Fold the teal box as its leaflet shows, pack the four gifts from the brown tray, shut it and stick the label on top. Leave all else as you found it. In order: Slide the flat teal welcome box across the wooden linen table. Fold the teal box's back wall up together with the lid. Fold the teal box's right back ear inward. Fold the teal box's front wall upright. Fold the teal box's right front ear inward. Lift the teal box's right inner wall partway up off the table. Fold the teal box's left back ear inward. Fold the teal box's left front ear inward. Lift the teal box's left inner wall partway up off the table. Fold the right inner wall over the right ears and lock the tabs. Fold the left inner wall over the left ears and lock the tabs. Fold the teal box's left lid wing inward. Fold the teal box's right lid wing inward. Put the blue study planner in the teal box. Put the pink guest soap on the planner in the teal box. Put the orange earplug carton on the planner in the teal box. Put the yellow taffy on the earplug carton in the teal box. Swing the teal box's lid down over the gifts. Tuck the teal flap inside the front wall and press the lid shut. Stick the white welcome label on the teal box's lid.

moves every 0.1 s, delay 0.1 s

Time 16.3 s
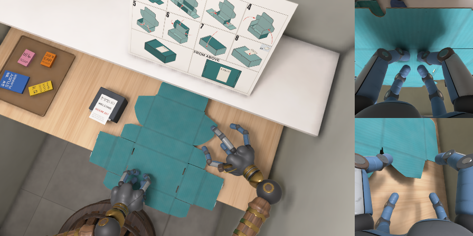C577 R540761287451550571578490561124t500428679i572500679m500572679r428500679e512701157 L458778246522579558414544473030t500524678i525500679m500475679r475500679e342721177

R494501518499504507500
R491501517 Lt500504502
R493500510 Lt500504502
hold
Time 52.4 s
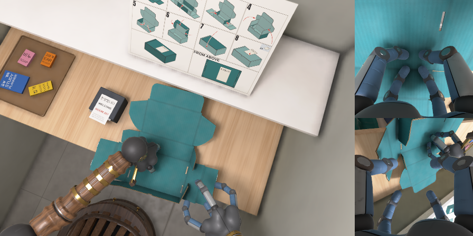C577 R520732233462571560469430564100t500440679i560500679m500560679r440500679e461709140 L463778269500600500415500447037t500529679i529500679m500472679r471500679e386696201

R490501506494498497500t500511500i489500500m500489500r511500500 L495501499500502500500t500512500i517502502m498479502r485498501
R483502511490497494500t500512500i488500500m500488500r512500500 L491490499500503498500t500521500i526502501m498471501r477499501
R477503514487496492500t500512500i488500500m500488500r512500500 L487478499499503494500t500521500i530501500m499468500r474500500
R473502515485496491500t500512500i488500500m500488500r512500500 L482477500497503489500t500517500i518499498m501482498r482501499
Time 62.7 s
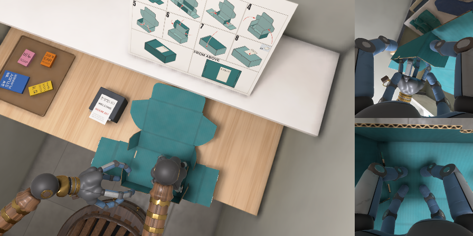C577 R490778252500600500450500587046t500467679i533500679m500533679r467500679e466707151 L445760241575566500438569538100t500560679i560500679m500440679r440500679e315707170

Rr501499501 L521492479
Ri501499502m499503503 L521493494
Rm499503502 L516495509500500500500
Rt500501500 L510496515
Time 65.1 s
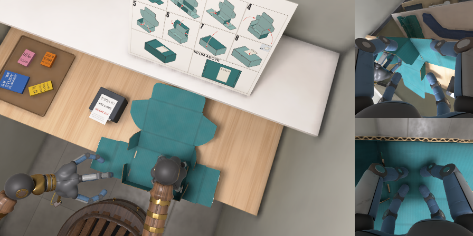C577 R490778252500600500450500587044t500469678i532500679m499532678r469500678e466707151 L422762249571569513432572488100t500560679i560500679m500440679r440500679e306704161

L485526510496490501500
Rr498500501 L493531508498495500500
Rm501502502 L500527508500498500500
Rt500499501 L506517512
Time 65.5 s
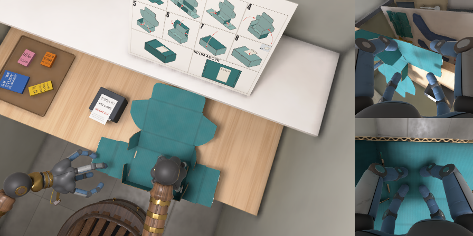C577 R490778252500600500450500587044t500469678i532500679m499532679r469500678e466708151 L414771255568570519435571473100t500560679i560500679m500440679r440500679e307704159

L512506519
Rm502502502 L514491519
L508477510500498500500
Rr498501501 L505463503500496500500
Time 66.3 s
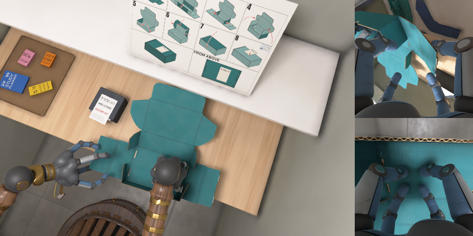C577 R490778252499600500450500587043t500469679i532499679m499532679r469500679e466707151 L422756262568570524437572469101t500561679i560500679m500440679r440500679e312706163

L537462490501496498500t500498499
L542469488500497498500
Ri500502500m504502501 L547476487500499498500t500497499
L549485485501500498500
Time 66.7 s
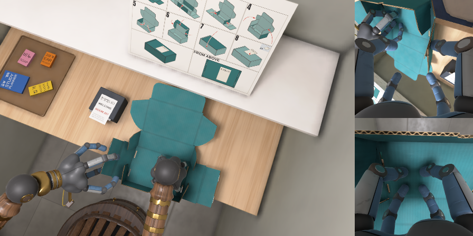C577 R490778252499600500450500587043t500469679i531499679m499532679r468500679e466707151 L437739259568567529442574466101t500561679i560500679m500440679r440500679e318707165

L550495484501500498500
Rr497500502 L545501486t500498500
L536504489501500499500
Rm504502502 L519503494
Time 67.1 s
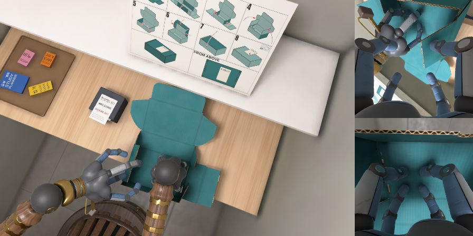C577 R490778252500600500450500587044t500469678i532500679m499532679r469500678e466707151 L457736253569566530443575466100t500560678i560500679m500440679r440500679e328709171

L497501500499499501500
Rt500497502i499502501m504502502 L478498507498498503500
L462497512497497504500t500502501
L455498513498497504500
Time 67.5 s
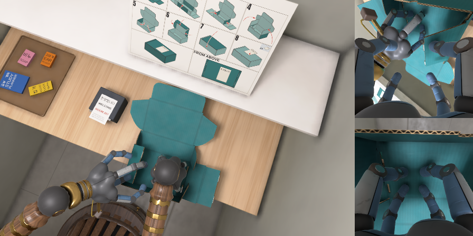C577 R490778252500600500450500587044t500469679i532500679m500532679r469500679e466707151 L458736253567567530442574465097t500557678i560500679m500440679r440500679e329709171

L455501512499498503500t500502501
Rr496499502 L460501511
Ri499503500m505502501 L466497509t500501500
L473493506e485497494
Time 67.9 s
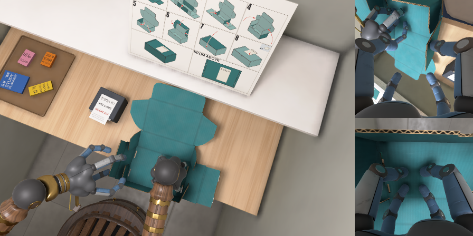C577 R490778252500600500450500587043t500469679i532500679m500532679r469500679e466707151 L439736259564571531440570462100t500560679i560500679m500440679r440500679e322708166

Rr495499502 L480491503
L489491501
L496495501
Rt500496501m505501502 L500499500
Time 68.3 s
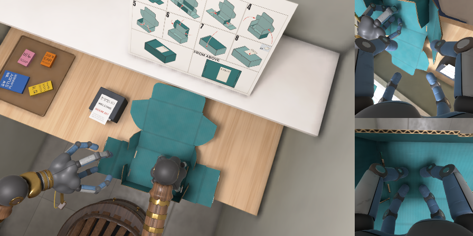C577 R490778252500600500451500587043t500469679i531501679m500532679r469501679e466707151 L429732260564571531440571462100t500560679i560500679m500440679r440500679e317707164

Ri500501501
hold
Ri501501501r494499502 L502501501499500501500t500494500i495500500m500505500r505500500
Ri502500501 L504503503497501502500
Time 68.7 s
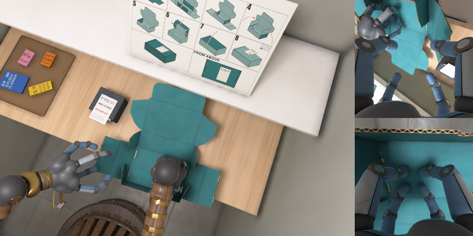C577 R490778252500600500451500587044t500468679i530501679m500531679r469500679e466707151 L429732261564571531440570462100t500560679i560500679m500440679r440500679e317707164

L507507508495502503500t500494500i495500500m500505500r505500500
Rm505503502r494500502 L511510514492503504500t500494500i495500500m500505500r505500500
Ri503500501 L514513518490503506500t500494500i495500500m500505500r505500500
L515513519489503507500t500494500i495500500m500505500r505500500
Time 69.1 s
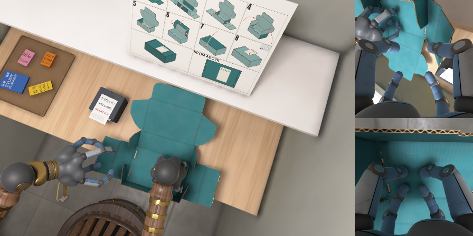C577 R490778252500600501451500587044t500468678i530501678m500531679r468500679e466707151 L432736265561576522436563457085t500552679i553500679m500447679r446500679e325709170

Rt500498502i503499501 L514513518489504507500t500494500i495500500m500505500r505500500
L514513518489504506500t500494500i495500500m500505500r505500500
Ri503499502 L514513518489503506500t500494500i495500500m500505500r505500500
Rm504503502 L514513519489503507500t500494500i495500500m500505500r505500500
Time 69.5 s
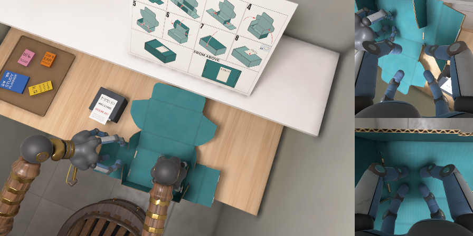C577 R490778252500600500451500587043t500469679i531501679m500532679r468500679e466708151 L438743273555584505428550451072t500544679i547500679m500453679r452500679e343709184

L514513518490503507500t500494500i495500500m500505500r505500500
Ri503498502 L513512516490503507500t500494500i495500500m500505500r505500500
Rr496500502 L512511514491503508500t500494500i495500500m500505500r505500500
Ri504498501 L512509513492502509500t500494500i495500500m500505500r505500500
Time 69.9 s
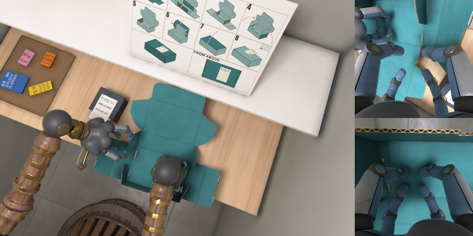C577 R490778252500600500451500587043t500469679i531501679m500532679r467500679e466707151 L444748280546588488421534448058t500536679i541500679m500458679r458500679e359706198

L511508510492501509500t500494500i495500500m500505500r505500500
L510507508493501510500t500494500i495500500m500505500r505500500
Rr497500502 L510507507493501510500t500494500i495500500m500505500r505500500
L510507507493501510500t500494500i495500500m500505500r505500500
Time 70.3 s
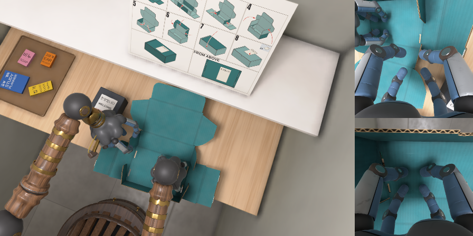C577 R490778252500600500451500587043t500469679i532500679m500532679r467500679e466708151 L448752284533591476417516447045t500529679i536500679m500464679r464500679e372699210

Ri503498502m504504502 L507510505494501509500t500494500i495500500m500505500r505500500
L505515503496501506500t500494500i495500500m500505500r505500500
Rm503504501 L502519501497501504500t500494500i495500500m500505500r505500500
L500519501497500502500t500494500i495500500m500505500r505500500
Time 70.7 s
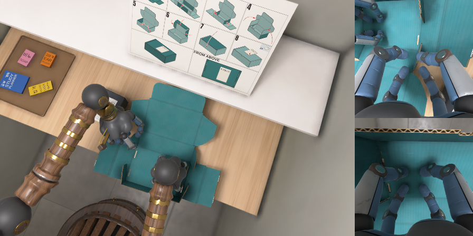C577 R490778252500600500451500587043t500469679i532500679m501532679r468500679e466708151 L450758286523592467415502448032t500521679i530500679m500470679r469500679e380692220

L500517501498499501500t500499500i495500500m500505500r506500500
Rt500496501m502503501 L500515500498500500500i495500500m500505500r506500500
L500509500499500500500i495500500m500506500r506500500
Rm501503501 Li495500500m500506500r506500500
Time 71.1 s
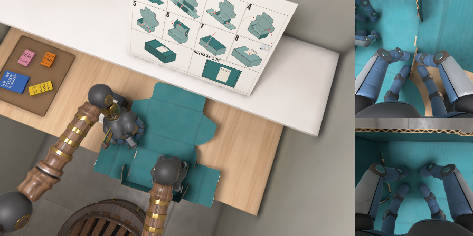C577 R490778252500600500451500587044t500469679i532500679m502532679r468500679e466708151 L450765286521590463415499448024t500519679i524500679m500475679r476500679e382690223

Rm500503502r497500502 Li494500500m500506500r506500500
Li494500499m500501499r506500499
L500500499i494500499r506500499
Ri502498502 Li494500500r506500500
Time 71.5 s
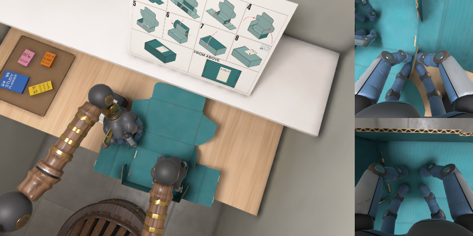C577 R490778252500600500450500587044t500468679i532500679m502532679r468500679e466708151 L450766286521590463415499448021t500519679i518500679m500479679r483500679e382689223

Rm499503502 Lr505500500
Li495500500r505500500
Li494500500r506500500
Rm498503502r498500502 Li494500500r506500500
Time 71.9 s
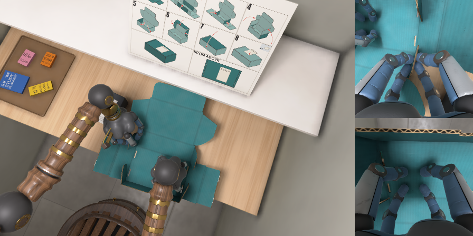C577 R490778252500600501450500587044t500468679i532500679m501532679r468500679e466708151 L450766286521590463415499448021t500519679i513500679m500478679r488500679e382689223

L500500497503500501500t500497498i496500497m500503498r504500497
Rt500498501r498500501 L501499493509501503500t500492496i490500493m500510495r510500493
Rr498501501 L501498489513502504500t500488494i483501488m500516492r516500488
Rm497503501 L502497486515502504500t500489494i482501488m499515492r518500488
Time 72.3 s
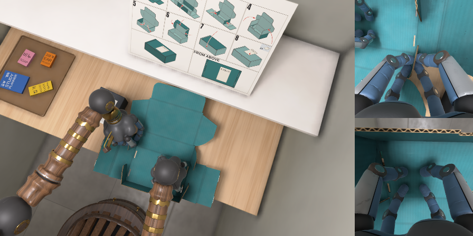C577 R490778253500600501450500587044t500468679i532500679m501532679r468499679e465708151 L451765285518594471414501448015t500516678i511499679m501482677r490500679e381692220

L502497485516501505500i482502488m498511494r518500488
L501498485517501504500
Rm496502501r499501501 L501499486517501503500t500492496i482503489
L501500485517500503500m499509496
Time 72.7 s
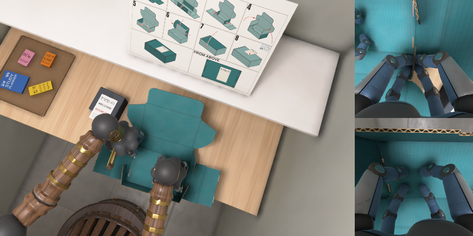C577 R490778252500600500450500587044t500468679i532500679m501532679r468500679e466708151 L451765280511599495413508451010t500514677i510498678m501485676r490500678e374699207

L502501484518499502500t500493496r518499489
L501503485518499501500i482504489m499508496
L501505485517500500500i482504488
L501506485517500499500m500507496r519498488
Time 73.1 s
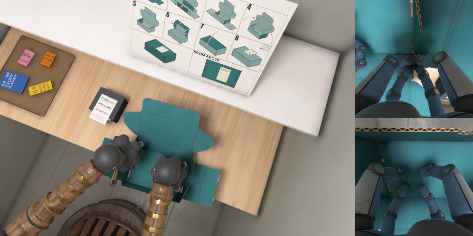C577 R490778252500600500450500587044t500468679i531500679m499532679r468500679e466708151 L451766274508597522413518453008t500514677i510498678m500486676r490501679e366705195

Rt500499502m499503502 L501507486516499498500t500492495i482505488m500506496
L501507487515500497500i482506489m501506497r519497488
L501506489511501497500m501505497
Rm499502502 Li482507489m501510494
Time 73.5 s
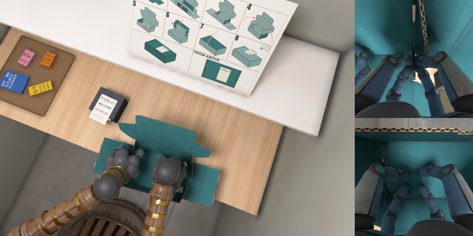C577 R490778252500600500450501587044t500469679i531500679m499532679r469500679e466707151 L452768270511589544415531458008t500513676i511498679m499486676r490502679e356708186

Rt500498501
Ri504498502 Li482508488r519496488
Rm500502502 Lr519495488
R499506498t500493501i509499502m500508502r493500502
R499497498t500486500i516499501m500515501r485500501 Li482508488
